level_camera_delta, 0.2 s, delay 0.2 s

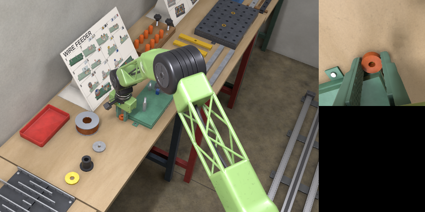R -38 1348 1195, 0 100 0, -82 0 57, 27. Base. Camera 1352, 7 72 69, 100 -9 0

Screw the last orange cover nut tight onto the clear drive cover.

R504447506500497500490 B500500500
